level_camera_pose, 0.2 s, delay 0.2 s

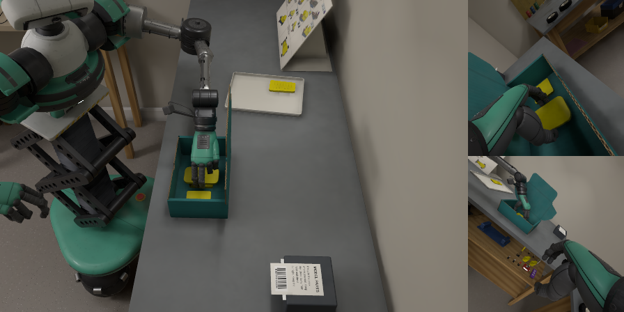R -470 806 569, 25 97 4, 97 -25 8, 48, tips 15 15 124, 24 78 125, 6 78 125, -10 40 66, -22 39 59. L -102 947 803, 0 100 0, 3 0 100, 56, tips 15 -10 124, 24 -81 126, 7 -81 125, -10 -43 56, -22 -42 51. Base. Camera 973, -1 73 68, 100 1 0
R382701392525597504597475508048t500500500i500500500m500500500r500500500l500500500 L475737451500600500503500600056t500500500i500500500m500500500r500500500l500500500 B500500500

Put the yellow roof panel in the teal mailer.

R383701392525597503597475508048l501500500 L474721453500600500503500600065t500506500i500493500m500493500r500502503l501502502
